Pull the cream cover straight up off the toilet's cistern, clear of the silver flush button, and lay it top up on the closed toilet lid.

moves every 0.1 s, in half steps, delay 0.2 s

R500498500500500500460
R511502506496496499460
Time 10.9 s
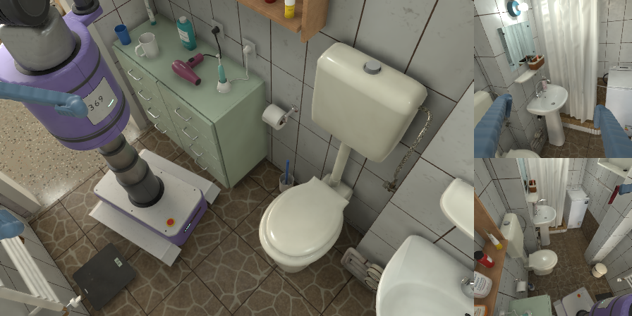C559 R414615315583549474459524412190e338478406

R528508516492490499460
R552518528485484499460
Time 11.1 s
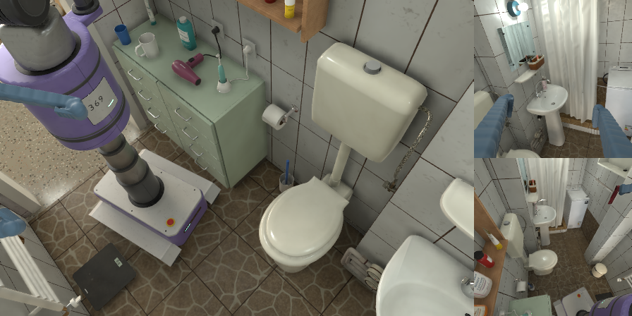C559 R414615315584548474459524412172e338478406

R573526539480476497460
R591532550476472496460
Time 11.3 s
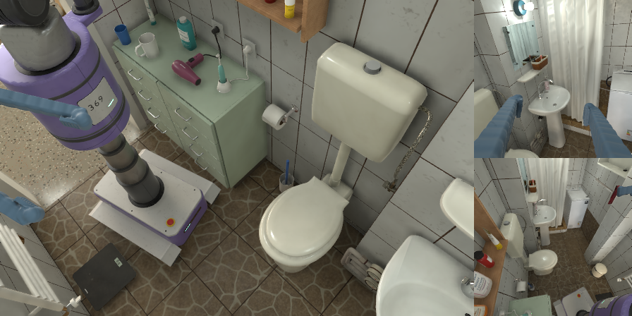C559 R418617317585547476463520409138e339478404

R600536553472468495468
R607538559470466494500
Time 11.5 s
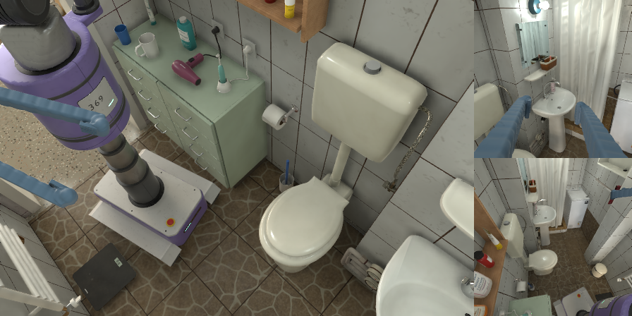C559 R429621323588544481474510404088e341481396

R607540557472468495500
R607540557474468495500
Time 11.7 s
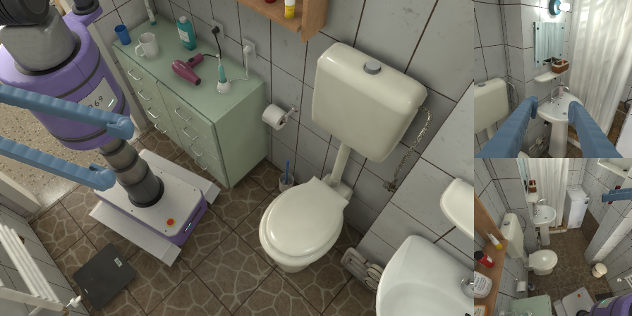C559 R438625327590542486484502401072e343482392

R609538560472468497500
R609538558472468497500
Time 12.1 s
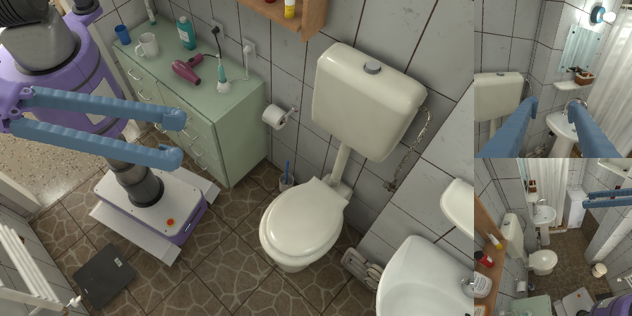C559 R462634340592539499507482402072e356490376

R607540557472470495500
R607538557472470495500
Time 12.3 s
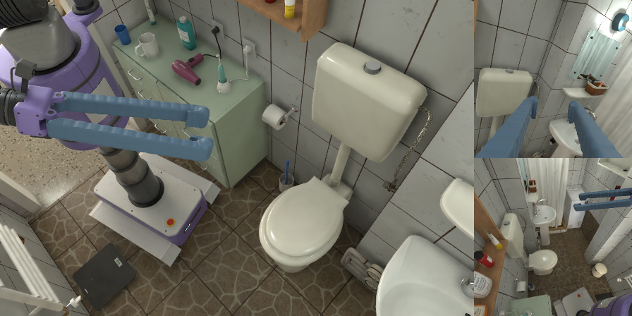C559 R476639348592538509521470407072e369496369

R607540557472470495500
R607540557473470497500
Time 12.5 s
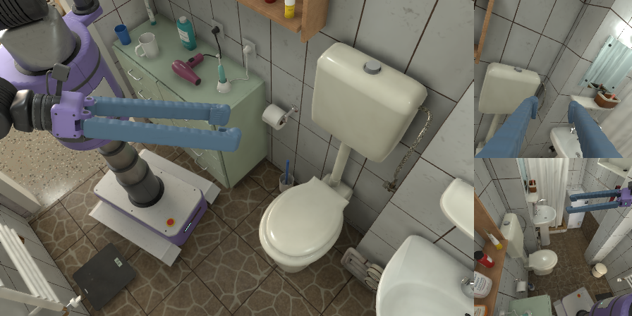C559 R485643352592538513528463412072e374498367

R607540559472470497500
R607538559472468495500
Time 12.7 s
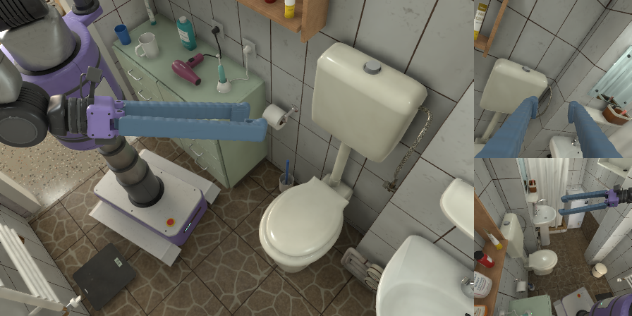C559 R497647358590538520538454420072e384502365

R605540557472468495500
R608540555470468496500
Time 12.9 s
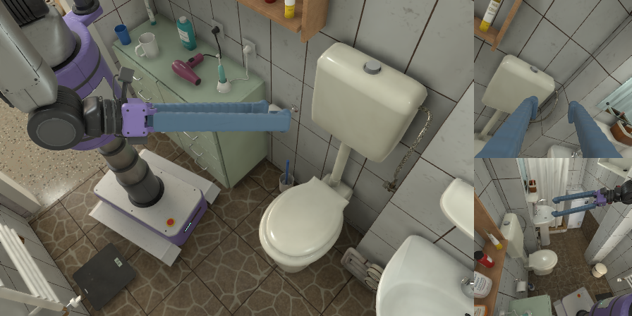C559 R508652365588540527546445430072e394506365

R607540557468468495500
R607540557468468495500
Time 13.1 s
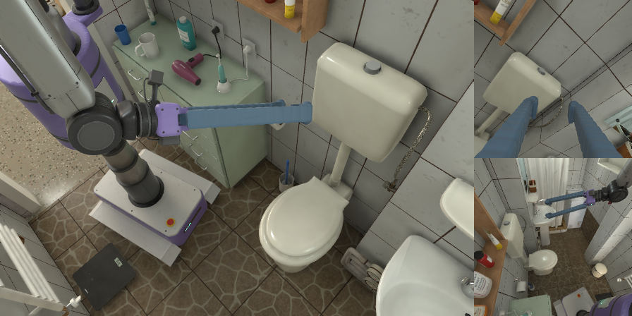C559 R520656371584542534554438442072e404511366

R606540555468466495500
R605540557466466495500
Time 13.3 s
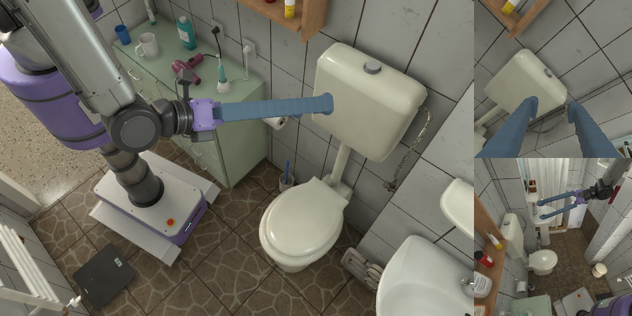C559 R532661377580545539559432457072e413515368

R601540557466466495500
R595536551467464493500
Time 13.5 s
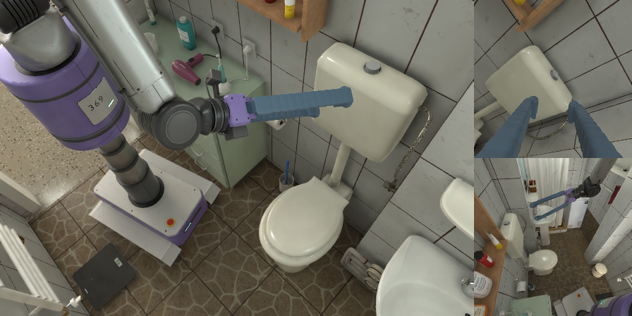C559 R543666384575549545563427474072e422519371

R590534547467464493500
R580534544464466494500
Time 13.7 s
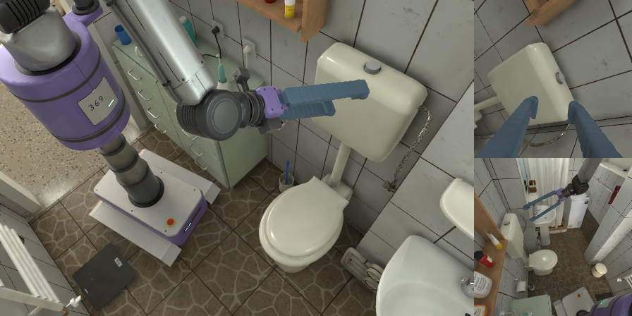C559 R554670390569554548564424492072e431523375

R573530541464466494500
R560522535468468494500
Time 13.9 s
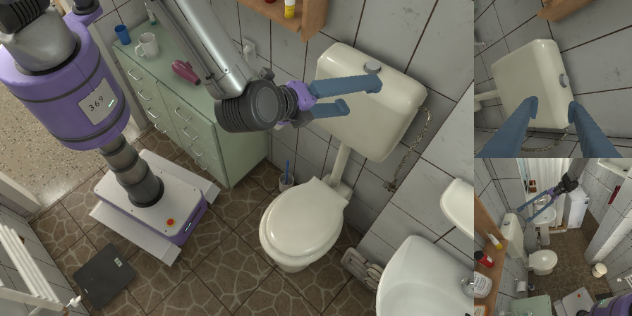C559 R563674395563559551563423511072e438528378

R546520526472472495500
R532514519479478495500
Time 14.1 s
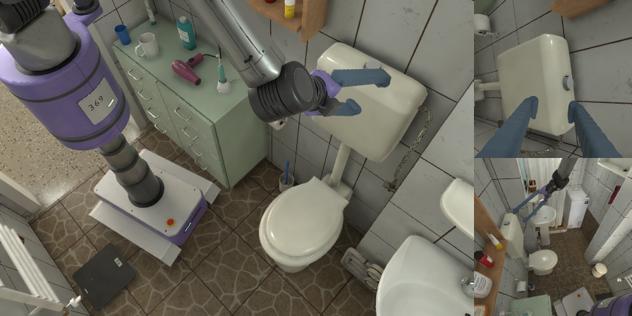C559 R571678400556564552559425530072e444532382

R518506515485484495500
R511504506491492497500
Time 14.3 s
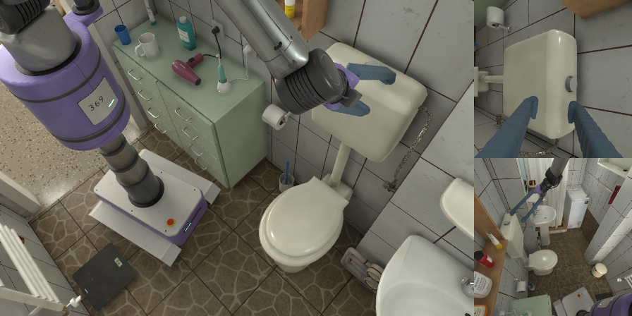C559 R575680402552569551554427543072e449535385

hold
R499496502
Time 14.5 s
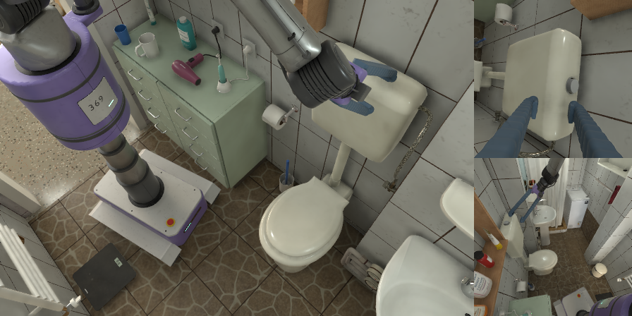C559 R577681403550570551551429549072e451537387

hold
hold
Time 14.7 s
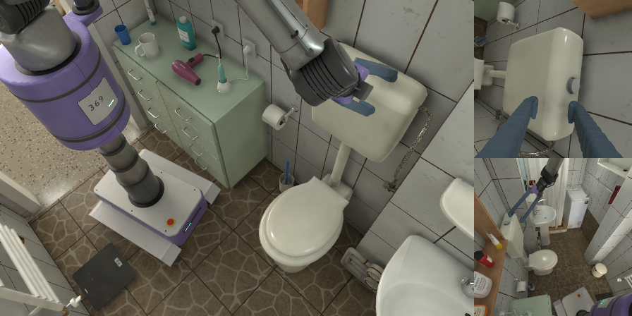C559 R577681404550571550550429550072e452537388

hold
R499496502
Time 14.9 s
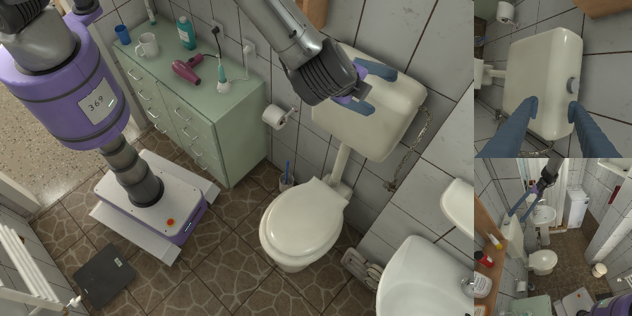C559 R577681403550571550550429550072e451537388

R497494503
hold
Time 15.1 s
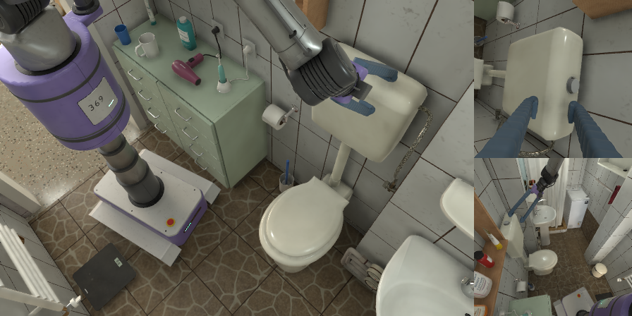C559 R577681403550571550550429550072e451537388

hold
hold
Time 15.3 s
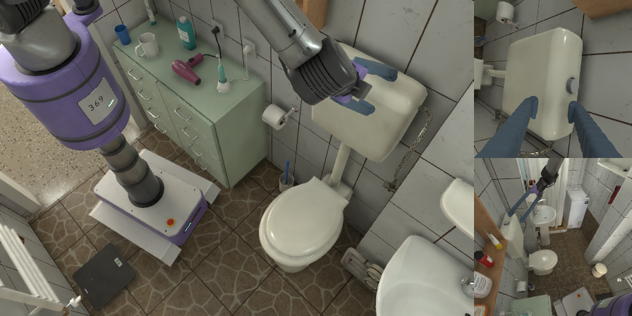C559 R577681404550571550550429550072e451536388

R513516519
R523532533
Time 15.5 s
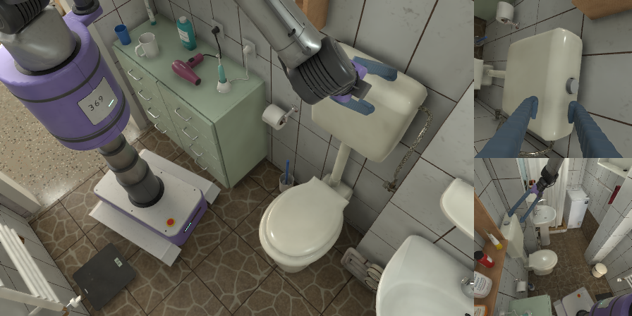C559 R577681404550571550550429550072e451536388

R520534528
R509522510
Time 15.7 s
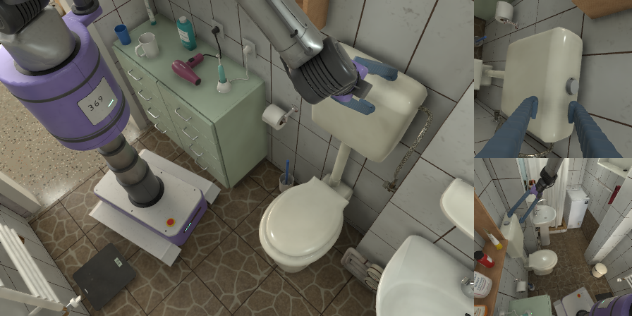C559 R580685407550571550550429550072e454539390

R497508497
R494502494
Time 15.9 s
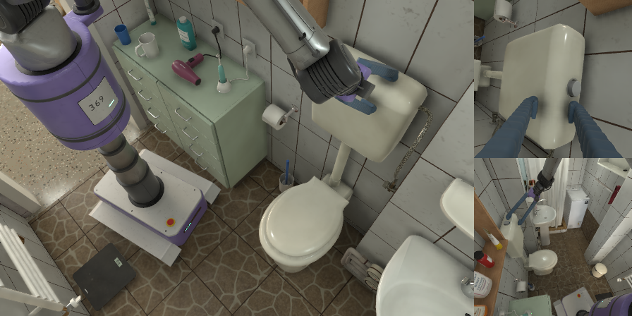C559 R581687409550571550550429550073e455541390

R492502493
R488500492500500500500
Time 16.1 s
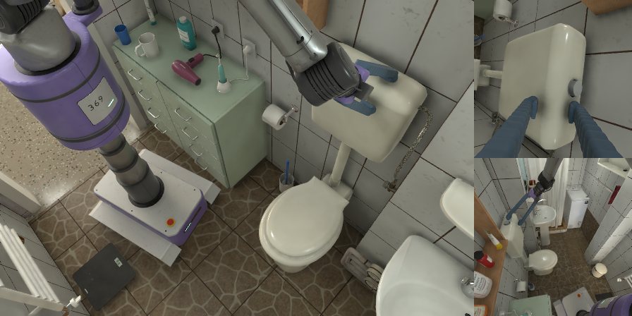C559 R581687408550570550550429549073e455541390

R487490496506500494500
R482480504513500487500
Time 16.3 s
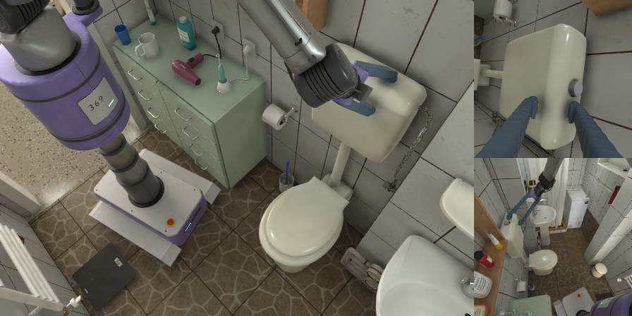C559 R580687408550570550550429549073e455541389

R467480523519500481500
R454488542522500478500
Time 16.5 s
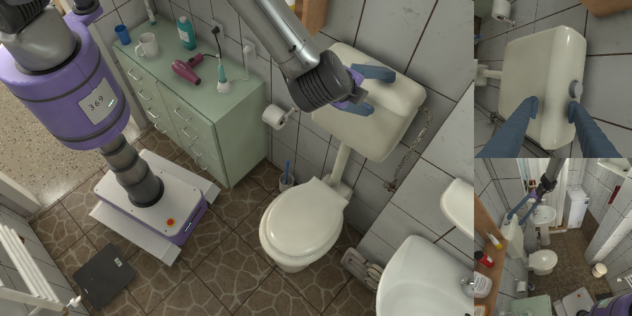C559 R579687408553567552547426547072e454541388

R463496542518500483500
R478498535
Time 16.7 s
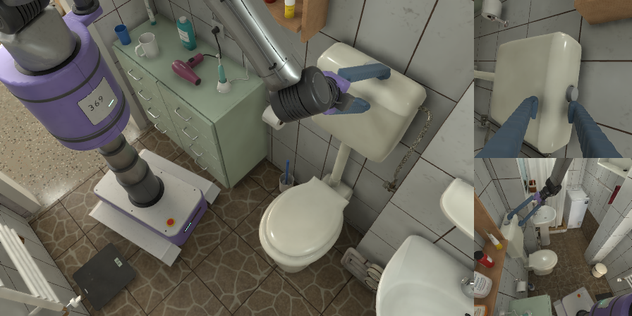C559 R575685411557559557542419542072e453540385

R496500530503498499500
R507498523
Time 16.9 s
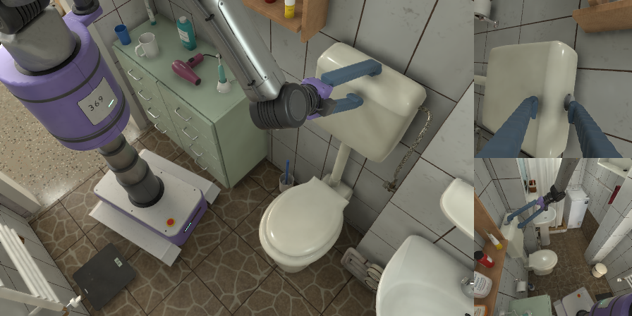C559 R571685415561552559537415537072e452541383

R507496511495498509500
R508494509487498514500
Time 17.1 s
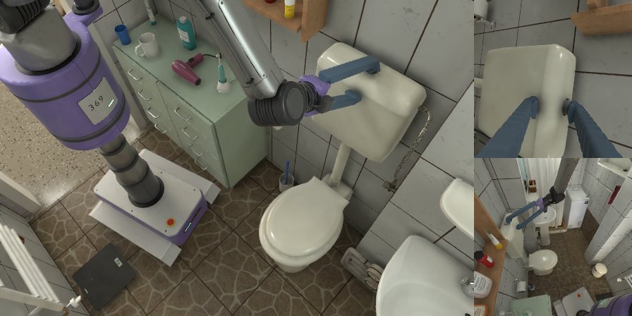C559 R571685418561552560537415537072e453541384

R509488511481500519500
R509484511478500520500
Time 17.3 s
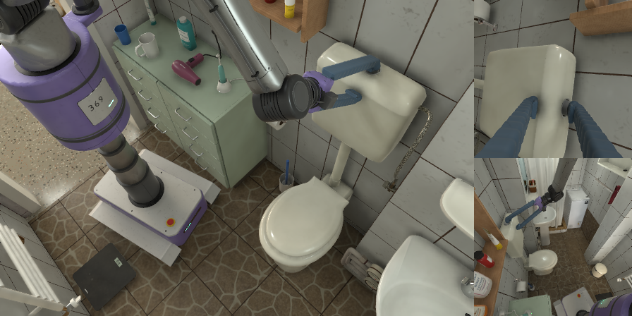C559 R572685418558556559540417539073e453540386

R509480510478500520500
R512478508479500518500
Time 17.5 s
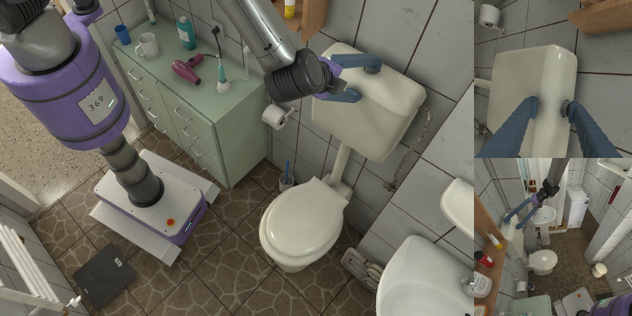C559 R572685419553565554547424545073e452536391

R512476508477500518500
R511476510477500518500
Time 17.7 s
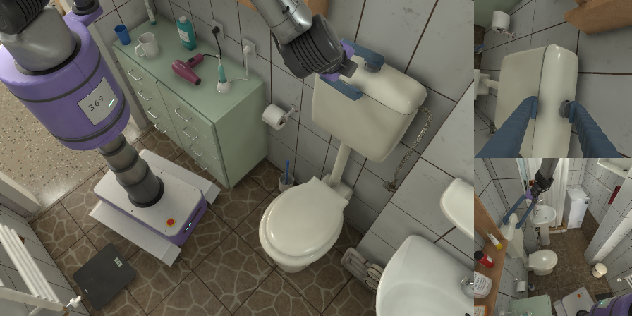C559 R573684420547574548553433552074e452531397

R510482508484502511500
hold
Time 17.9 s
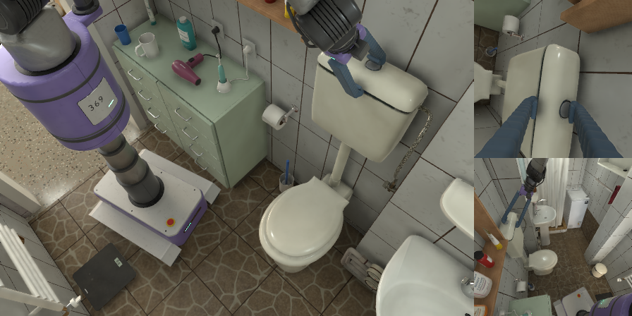C559 R574682421540581542558442557073e452529403

hold
hold
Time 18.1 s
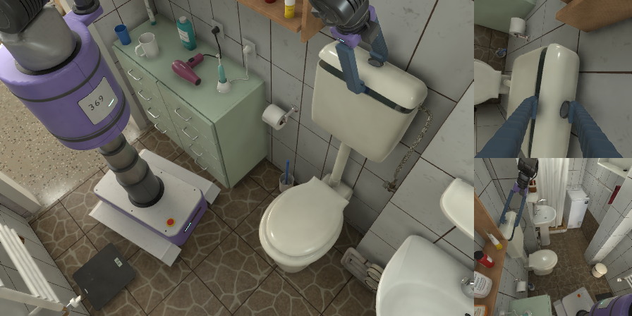C559 R575681422537585537560447560072e452527408

hold
hold
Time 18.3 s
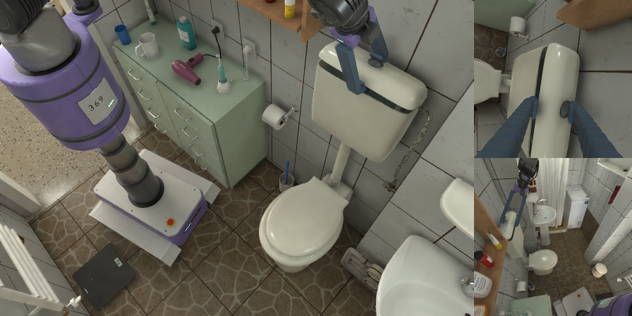C559 R575681421538585537560447560072e452527408

R500496500
hold
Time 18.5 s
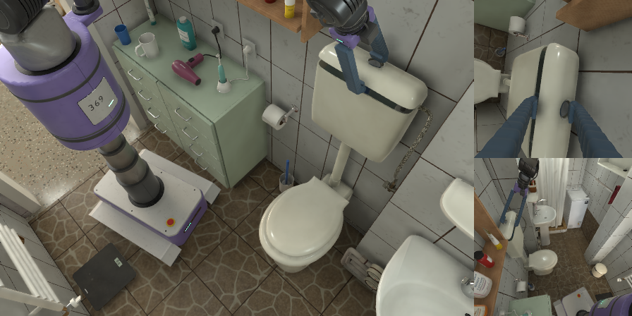C559 R575680421538584538560446559072e452527408

R500496500500500500460
R499496502500500500460
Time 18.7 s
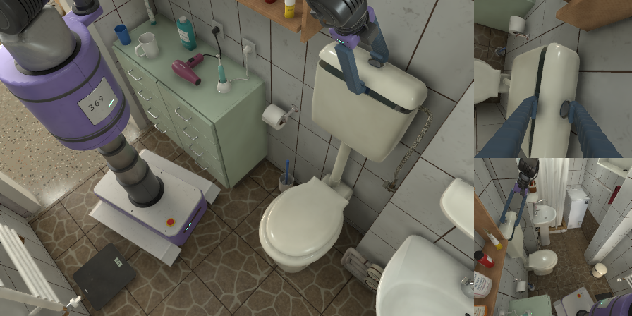C559 R575681421538584538560446559072e452527408

R497496501500500500460
R499496502500500500490
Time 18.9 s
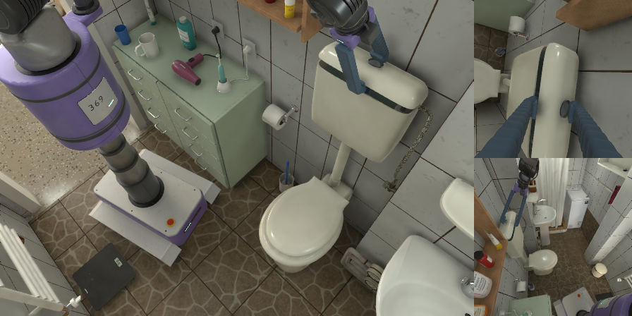C559 R575681421538584538560446559059e452527408

R498498499500500500490
R493498496500500500490
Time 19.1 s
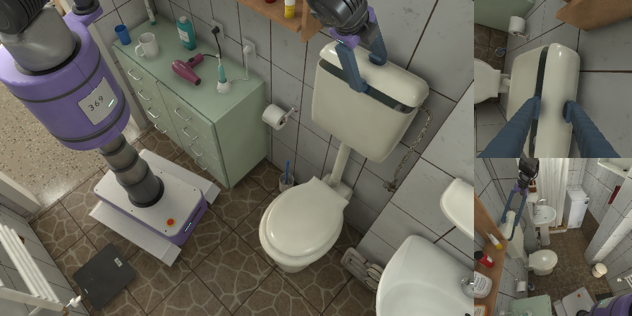C559 R575680421538584538560446559058e452527408

R490496492503500499500
R490490492508500494500
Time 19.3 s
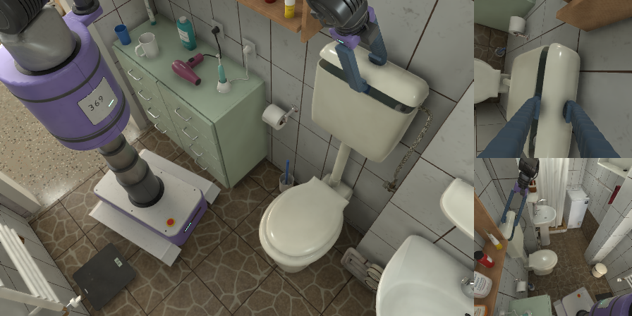C559 R575680421539584538559446559058e452527408

R492482497513500487500
R491472495519500481500
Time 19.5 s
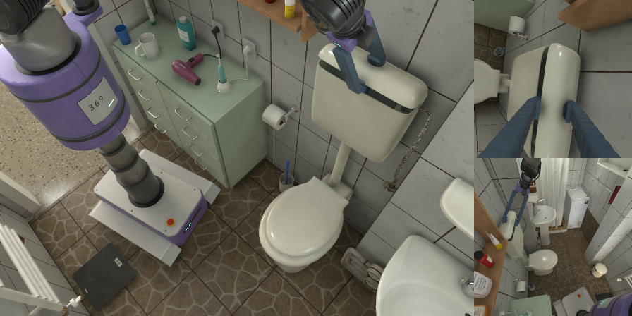C559 R574680420539583539559445559058e451527407

R490462492522500480500
R494458492522500480500
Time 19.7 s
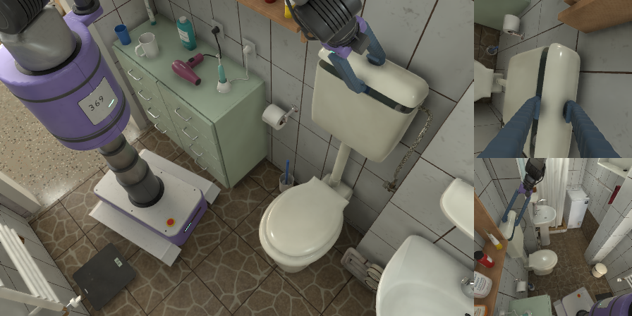C559 R573679420544579543556438555058e450526404

R495456496518500483500
R494458498513500487500
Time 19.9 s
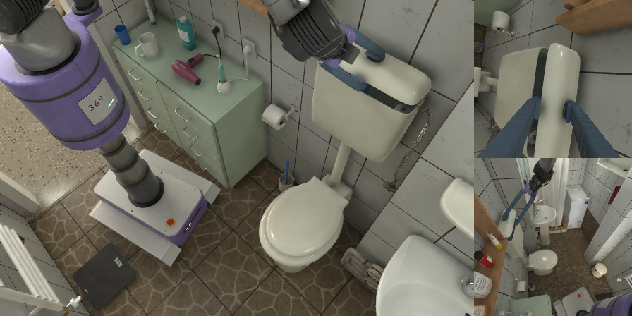C559 R572675419550571549551430550058e448526400

R497464497509500492500
R497480501
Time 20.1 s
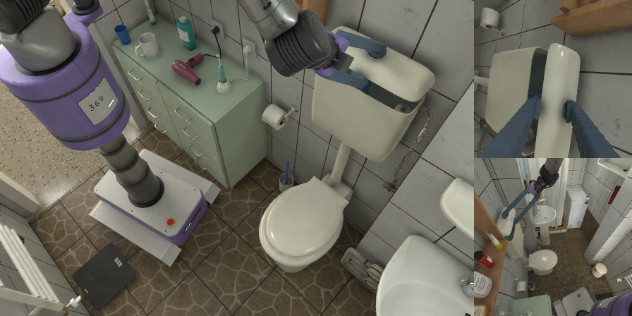C559 R572671418555565553546424545058e446526395

hold
hold
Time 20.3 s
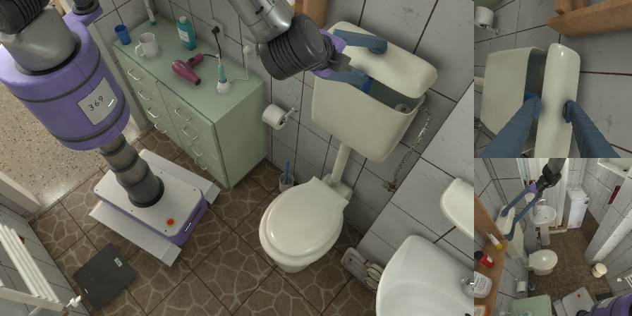C559 R572667418556562555545422544058e445525394

R498496499501500498500
hold
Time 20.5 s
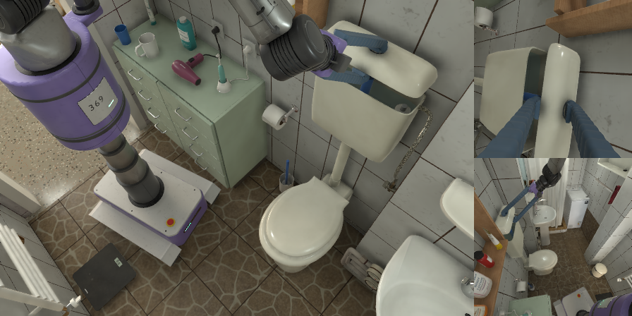C559 R572668418556562555545422544058e445525394

R495496496
R484494486
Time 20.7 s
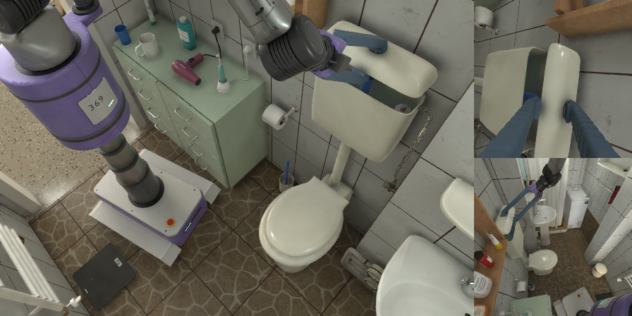C559 R572668418556562555544422544058e445525394

R470492469
R452492448
